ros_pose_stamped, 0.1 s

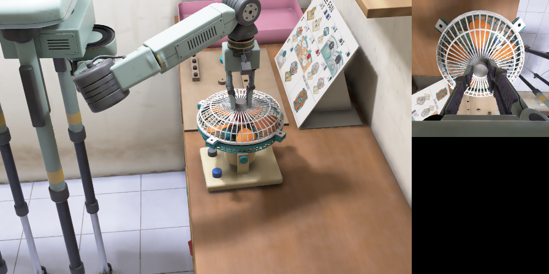R 615 -148 229, 0 0 -100, -99 -13 0, 29. Base. Camera 578 -1473 1084, -3 81 -59, 100 2 -3
pose: {position: {x: 0.6150, y: -0.1483, z: 0.2292}, orientation: {x: 0.752, y: -0.659, z: -0.002, w: 0.001}}
gripper: {position: 0.0291}
base: {forward: 0.0000, left: 0.0000, turn_left: 0.000}

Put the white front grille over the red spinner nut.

pose: {position: {x: 0.6152, y: -0.1484, z: 0.2252}, orientation: {x: 0.752, y: -0.659, z: -0.002, w: 0.000}}
gripper: {position: 0.0007}
